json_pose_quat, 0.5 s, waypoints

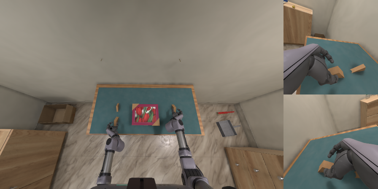R 438 -329 59, 82 4 -58, -6 -99 -16, 21, tips 15 20 124, 23 70 125, 5 43 74, -11 40 66, -27 38 59. L 312 253 60, 78 -11 -61, -2 -99 15, 25, tips 15 -17 125, 23 -71 126, 5 -43 74, -11 -40 66, -27 -38 59. Base. Head 0 67. Camera 219 0 957, 39 0 -92, 0 -100 0
{"right": {"position": [0.438, -0.329, 0.059], "rotation": [0.057, -0.885, 0.064, -0.457], "gripper": 0.021, "thumb": [0.015, 0.020, 0.124], "index": [0.023, 0.070, 0.125], "middle": [0.005, 0.043, 0.074], "ring": [-0.011, 0.040, 0.066], "little": [-0.027, 0.038, 0.059]}, "left": {"position": [0.312, 0.253, 0.060], "rotation": [0.075, 0.898, 0.023, 0.433], "gripper": 0.025, "thumb": [0.015, -0.017, 0.125], "index": [0.023, -0.071, 0.126], "middle": [0.005, -0.043, 0.074], "ring": [-0.011, -0.040, 0.066], "little": [-0.027, -0.038, 0.059]}, "base": [0.000, 0.000, 0.000], "head": [-0.001, 1.168]}

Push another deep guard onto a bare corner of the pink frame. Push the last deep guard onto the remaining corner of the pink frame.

{"right": {"position": [0.456, -0.328, 0.038], "rotation": [0.057, -0.886, 0.065, -0.455], "gripper": 0.000, "thumb": [0.015, 0.031, 0.123], "index": [0.021, 0.056, 0.124], "middle": [0.005, 0.043, 0.072], "ring": [-0.011, 0.040, 0.064]}, "left": {"position": [0.331, 0.249, 0.038], "rotation": [0.075, 0.899, 0.023, 0.431], "gripper": 0.009, "thumb": [0.015, -0.028, 0.124], "index": [0.021, -0.057, 0.125], "middle": [0.005, -0.044, 0.074], "ring": [-0.011, -0.040, 0.065]}}
